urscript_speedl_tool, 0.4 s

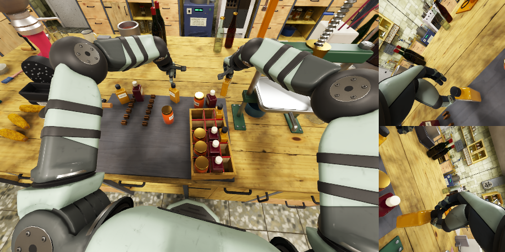R 181 394 554, 22 95 22, -24 -17 96, 17, tips 12 23 105, 21 52 106, 6 53 105, -9 36 47. L -85 449 591, 0 100 0, -7 0 -100, 36, tips 13 -15 104, 20 -63 106, 6 -64 105, -8 -34 55. Base. Head 13 56. Camera 620, 0 83 56, 100 0 0

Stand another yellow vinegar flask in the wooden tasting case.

speedl(in_tool([0.026, -0.113, -0.155, -0.09, 0.08, -0.43]), a=5) # right
rq_move(248) # right
set_thumb([0.005, -0.001, 0.003]) # right
set_index([0.000, 0.000, 0.000]) # right
set_middle([0.000, 0.000, 0.000]) # right
set_ring([0.000, 0.002, 0.000]) # right
speedl(in_tool([0.000, 0.000, 0.000, 0.00, 0.00, 0.00]), a=5) # left
rq_move(141) # left
set_thumb([0.000, 0.000, 0.000]) # left
set_index([0.000, 0.000, 0.000]) # left
set_middle([0.000, 0.000, 0.000]) # left
set_ring([0.000, 0.000, 0.000]) # left
set_base([0.000, 0.000, 0.000])
set_head([0.00, 0.00])
